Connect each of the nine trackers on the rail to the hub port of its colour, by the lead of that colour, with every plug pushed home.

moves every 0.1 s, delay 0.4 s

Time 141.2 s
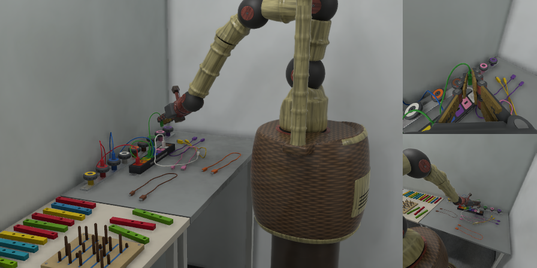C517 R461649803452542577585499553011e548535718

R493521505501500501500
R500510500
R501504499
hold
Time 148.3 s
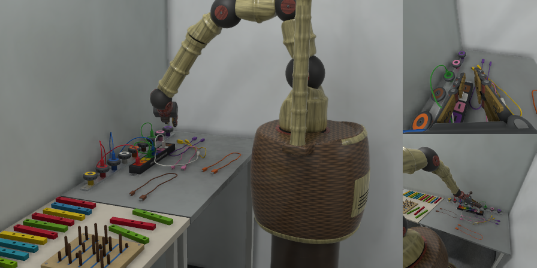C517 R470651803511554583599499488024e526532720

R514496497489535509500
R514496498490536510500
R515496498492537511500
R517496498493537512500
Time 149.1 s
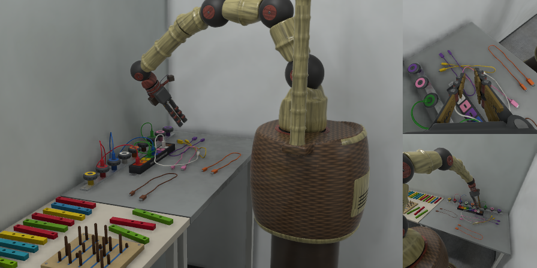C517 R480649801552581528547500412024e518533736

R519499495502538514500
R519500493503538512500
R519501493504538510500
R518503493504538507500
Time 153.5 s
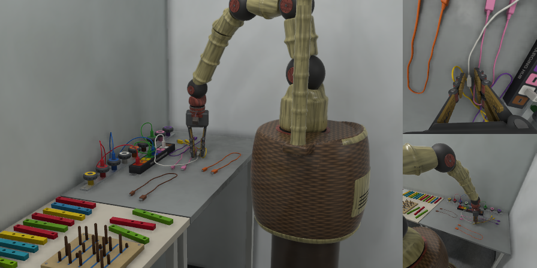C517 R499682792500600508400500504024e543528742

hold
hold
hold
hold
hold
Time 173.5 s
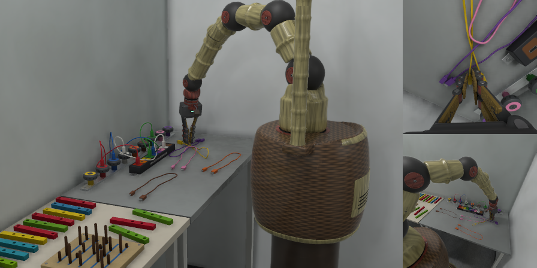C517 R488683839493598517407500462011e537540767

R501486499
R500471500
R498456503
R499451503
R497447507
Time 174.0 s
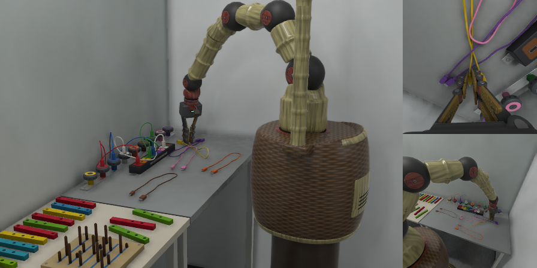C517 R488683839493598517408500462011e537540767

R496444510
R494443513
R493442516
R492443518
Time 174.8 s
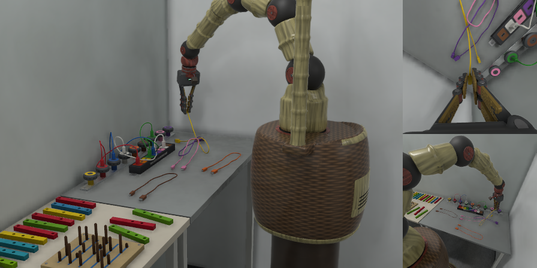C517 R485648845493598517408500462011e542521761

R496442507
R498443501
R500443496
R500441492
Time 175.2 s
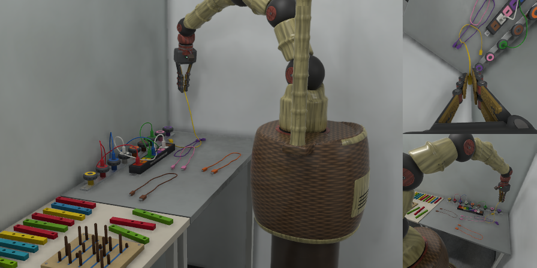C517 R481622854493598517408500462011e543516761

R501439489
R501441486
R501443486
R502444485
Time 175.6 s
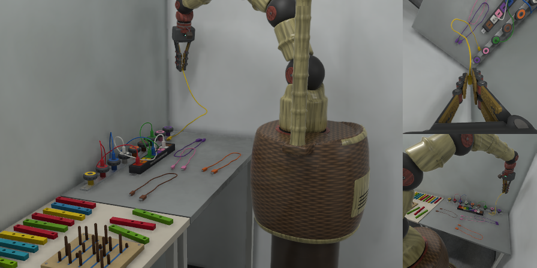C517 R480599856493598517407500462011e545510759

R502445485
R502445484
R502446484
R502456486
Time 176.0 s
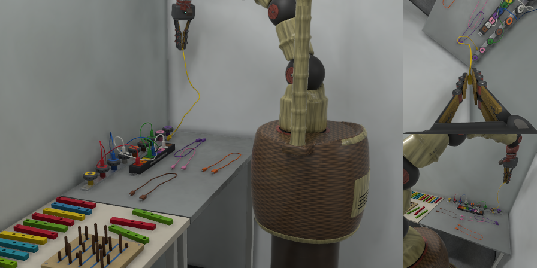C517 R480574851493598517408500462011e547502754

R502468489
R501483494
R500492497
hold
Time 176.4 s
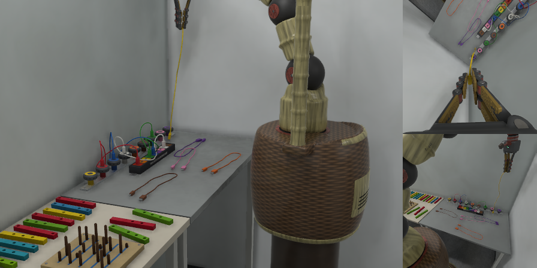C517 R481555846493598517407500462011e549497749

R501498498
hold
hold
hold
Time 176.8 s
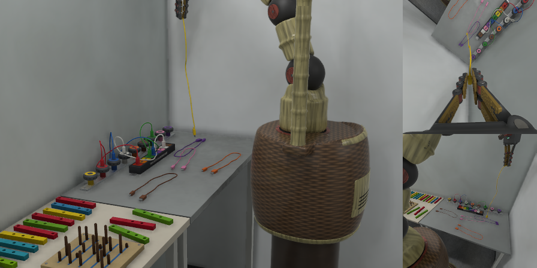C517 R481543843493598517407500462011e549496749

hold
hold
hold
hold
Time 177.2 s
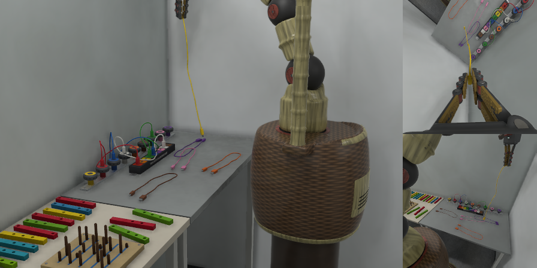C517 R481543843493598517407500462011e549495749

hold
hold
hold
hold
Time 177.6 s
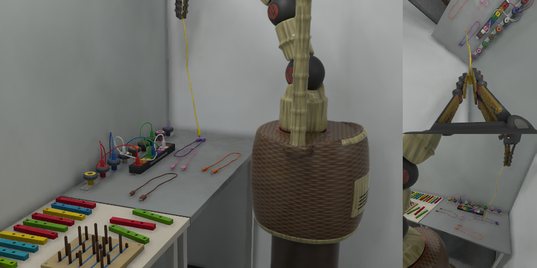C517 R481543843493598517407500462011e549495749

hold
hold
hold
hold
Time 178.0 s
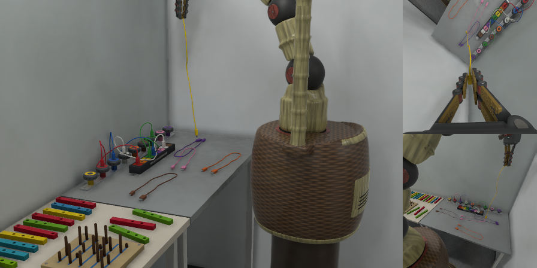C517 R481543843493598517407500462011e549495749

hold
hold
hold
hold
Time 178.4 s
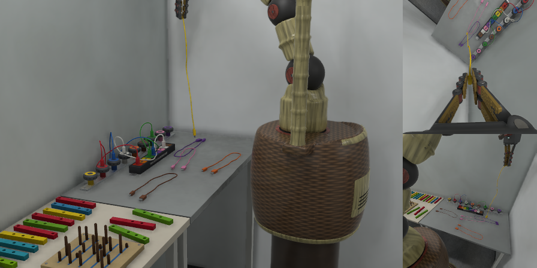C517 R481543843493598517407500462011e549495749

hold
hold
hold
hold
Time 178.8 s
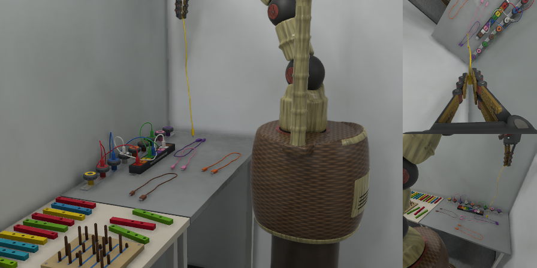C517 R481543843493598517407500462011e549495749

hold
hold
hold
hold
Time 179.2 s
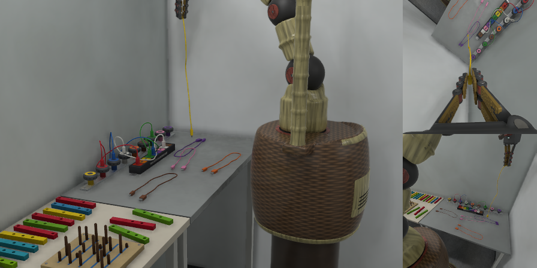C517 R481543843493598517407500462011e549495749

hold
hold
hold
hold
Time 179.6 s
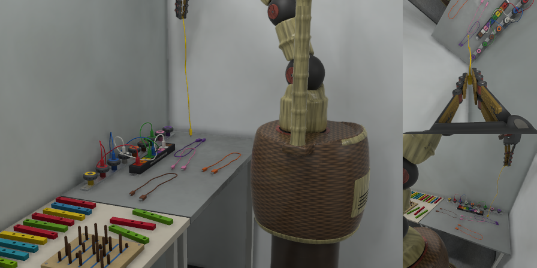C517 R481543843493598517407500462011e549495749

hold
hold
hold
hold
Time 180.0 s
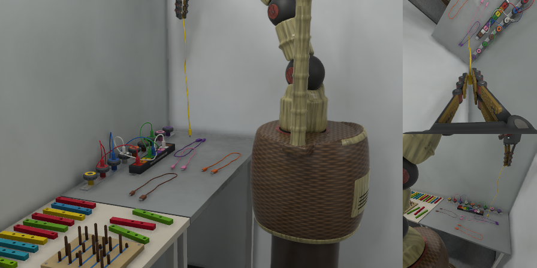C517 R481543843493598517407500462011e549495749

hold
hold
hold
hold
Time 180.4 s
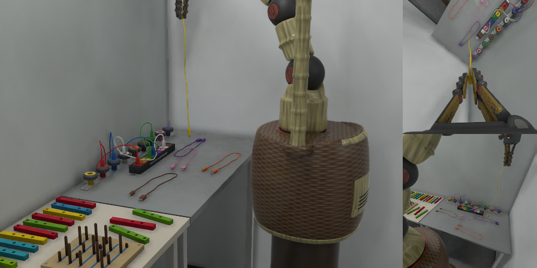C517 R481543843493598517407500462011e549495749

hold
hold
hold
hold
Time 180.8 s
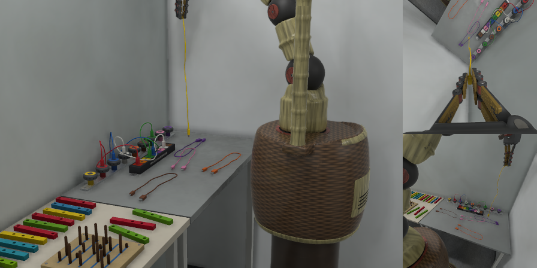C517 R481543843493598517407500462011e549495749

hold
hold
hold
hold
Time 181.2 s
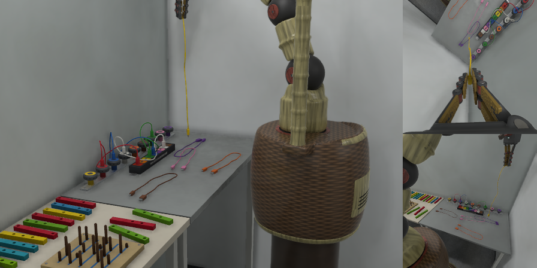C517 R481543843493598517407500462011e549495749

hold
hold
hold
hold
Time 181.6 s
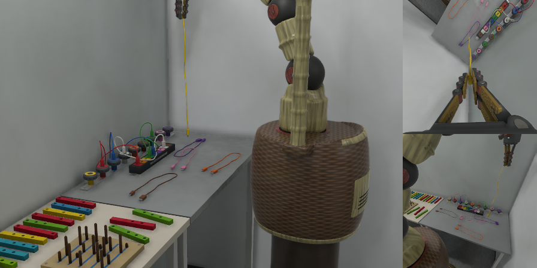C517 R481543843493598517407500462011e549495749

hold
hold
R506497489
R513495478
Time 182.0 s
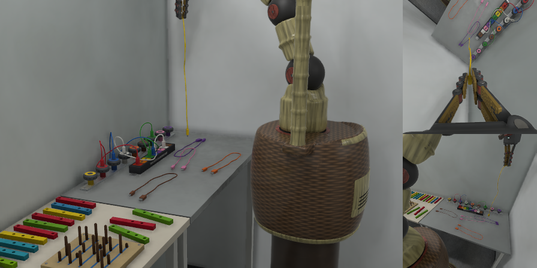C517 R481543843493598517407500462011e549495749

R521490463500500500500
R527489450499501499500
R527490441497503498500
R523492437494505498500
R517494435491508497500
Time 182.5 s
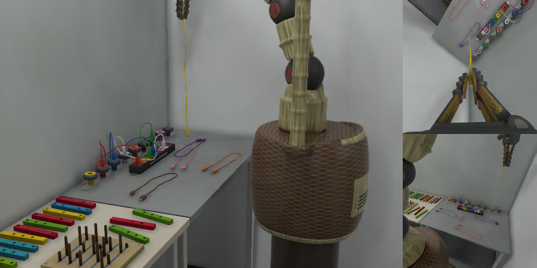C517 R483543840493598517407500462011e552492744

R512496434489510497500
R509497433487512497500
R506498432486513497500
R503499432484514497500
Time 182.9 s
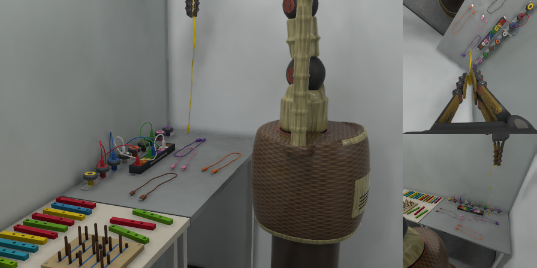C517 R494540817495599514406500466011e564481726

R500500433483515498500
R497502434482516499500
R495503434482516500500
R493506434483516501500
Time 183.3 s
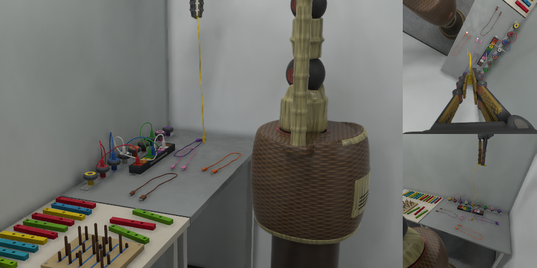C517 R498539789500600499402500481011e571476713

R491509435483516502500
R489515437483516503500
R487522442483516504500
R487532450484516505500
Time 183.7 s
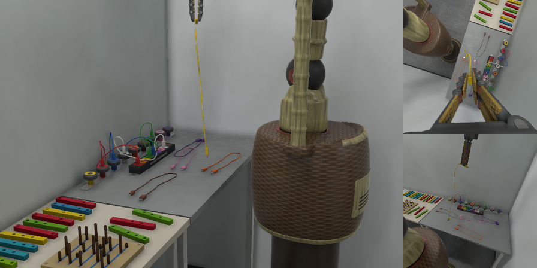C517 R498540761499597477400500503011e576475706

R488542459485515506500
R489549469486515506500
R488553478486515506500
R482553485487515507500
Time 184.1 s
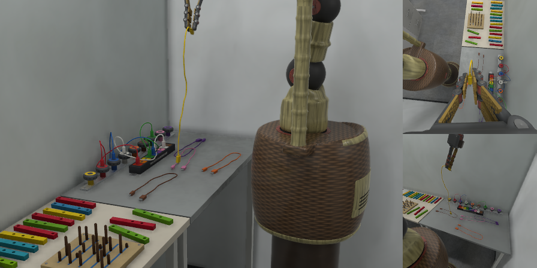C517 R493547735489590457403500526011e582474699

R475552489488514508500
R469550491489514509500
R465547492489515509500
R463544494490515510500
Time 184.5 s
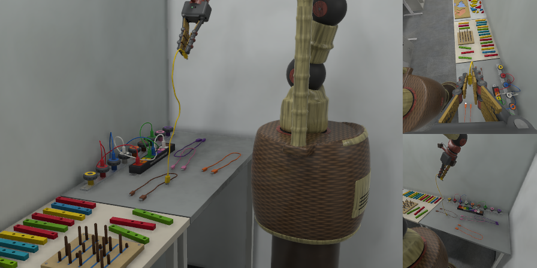C517 R488567720472578444411501546011e584476697

R463543494490515510500
R464543494491515510500
R465542494492514510500
R466542495492514511500
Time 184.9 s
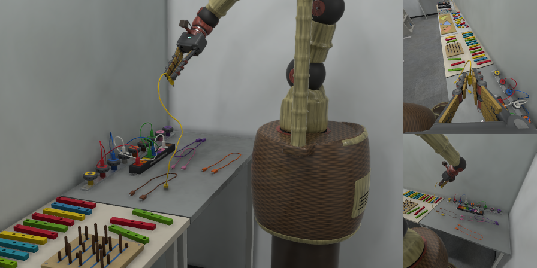C517 R478586716455566440420501560011e575482705

R466542495493514511500
R465543495494514511500
R465543494494513510500
R464545493495512510500
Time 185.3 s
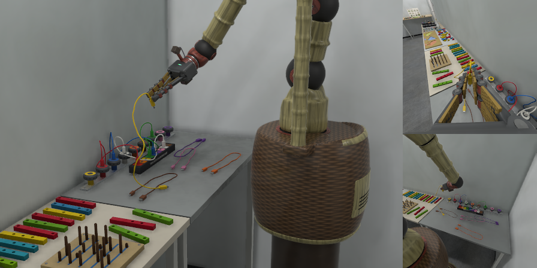C517 R460607712434549443435501576011e561492714

R463547493496511509500
R462549494497509508500
R461550495497508507500
R461551498498506505500
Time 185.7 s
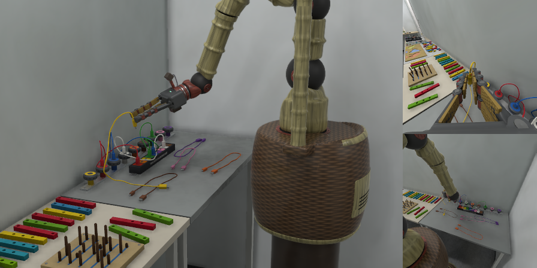C517 R448623709420535451448500585011e544509719

R462550502499504503500
R462539509
R463526514
R470512513
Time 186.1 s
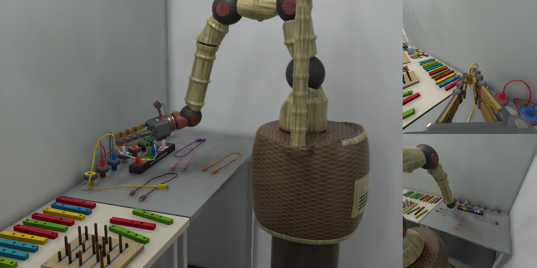C517 R429646706410521461460500592011e525533720

R479503510
R489498506
R496498503
R499498501
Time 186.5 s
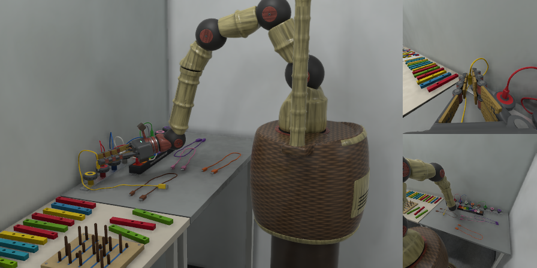C517 R413663708409518463463501593011e513553721

hold
hold
hold
hold
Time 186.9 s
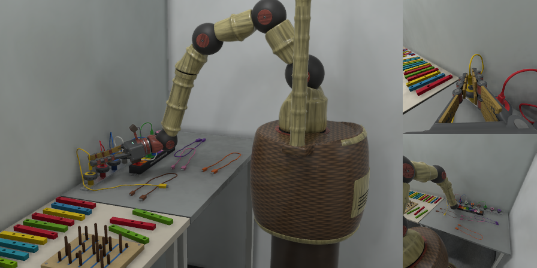C517 R407665710409518464463500593011e511555722

hold
R502498501
R502498503
hold
Re504505497
hold
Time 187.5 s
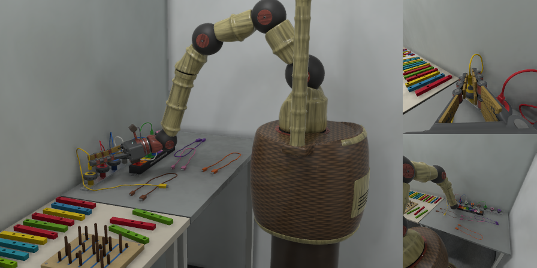C517 R407665710409518464463500593011e511556722

hold
R501499500501501501500
R500500500502501502500
R501502500502500501500
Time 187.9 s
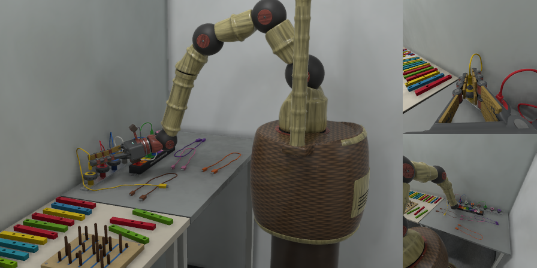C517 R407665711409518464463500593011e511556722

R501502500
R502502500
R502502500
R502504500
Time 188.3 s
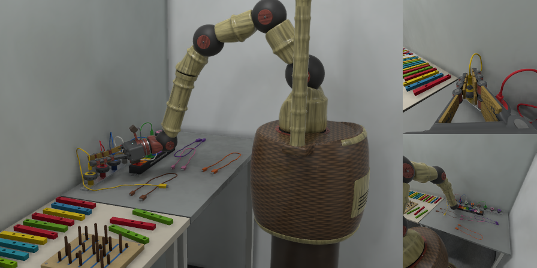C517 R407665711408518465464498593011e511557721

R502506500
R502509500
R502510501
R502511500
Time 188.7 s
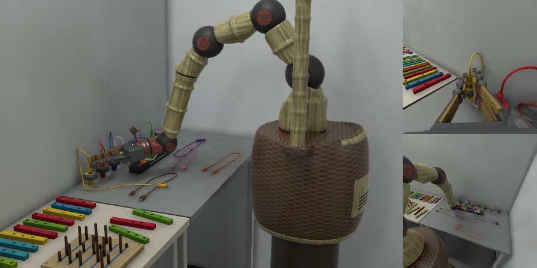C517 R407666711408517465464497593011e511558722

R503512500
Re501509498
R503509500
hold
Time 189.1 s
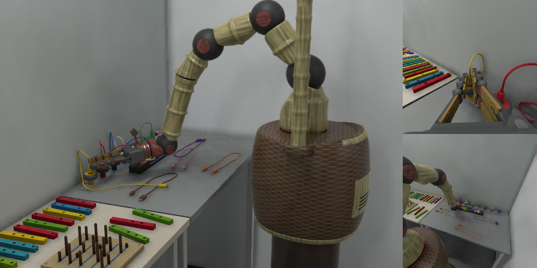C517 R407668711408516464463498593011e510560722

hold
R502504500
R501499501501501497510
R501498501501501498509
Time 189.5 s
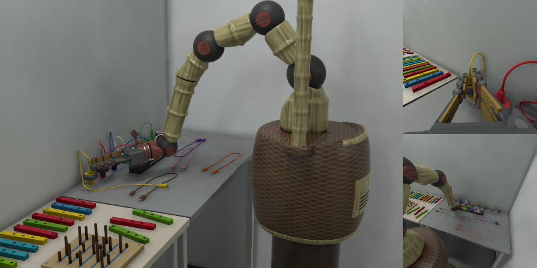C517 R407669711408515464463497593011e510562722

hold
hold
hold
hold
R504496499
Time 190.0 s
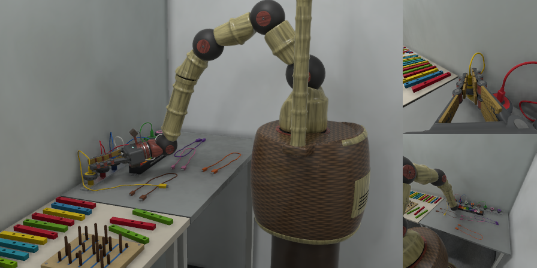C517 R407668711408517465464498593011e511560722

R511495501
R521492504500500499500
R534486507502500495500
R542479509504500490500
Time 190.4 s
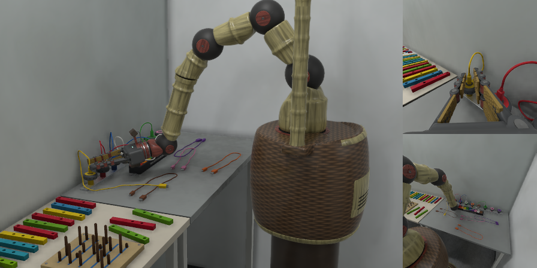C517 R407669711408518465464497593020e511560722

R540473508506500483500
R534470507507501476515
R530471508509503472500
R533476509509505470500
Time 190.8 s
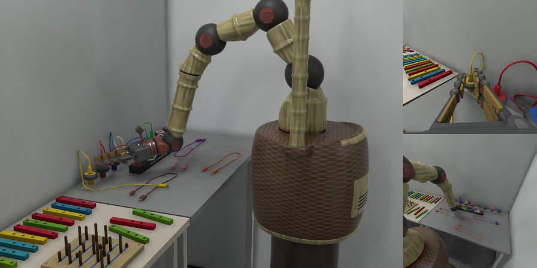C517 R415666713409521466464497593020e515553723

R534482511509506470500
R532486512508507472500
R526490511506506477500
R519492509504505482500
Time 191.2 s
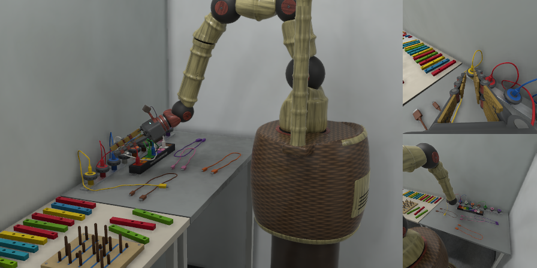C517 R430655716419551471466498594020e528525719

R515495507503504486500
R512496505503503489500
R511497504502502491500
R511497503502502492500
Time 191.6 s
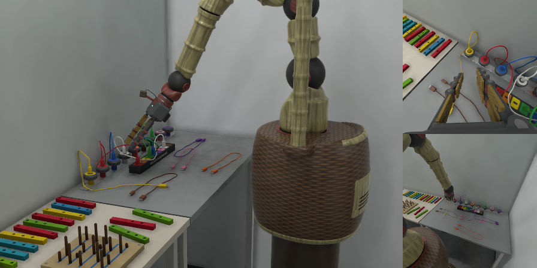C517 R442649720442580485474499597035e534504713

R511497503501503491500
R511498503501503491500
R511499504501502491500
R511499504501502491500
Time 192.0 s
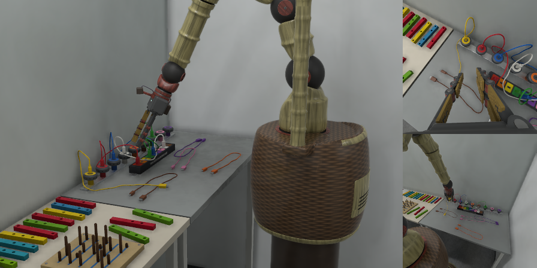C517 R447648723456589491479499598035e530496713

R512498504502503491500
R515498505502504488500
R519498508502505484500
R521498511502505482500
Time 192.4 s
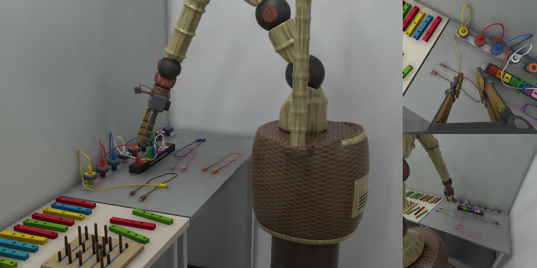C517 R451647724467594494482500598035e526491713

R531500514502506479500
R539500516502507478500
R537500514502506484500
R529499509501503492500
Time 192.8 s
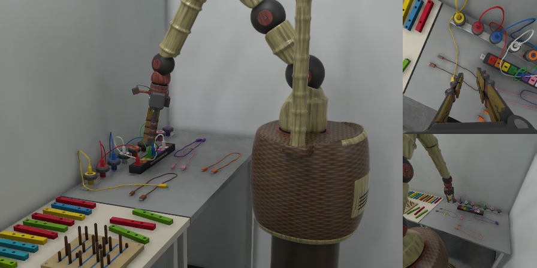C517 R456647725481598497486500599035e525491712

R517498504500501497500
hold
hold
hold
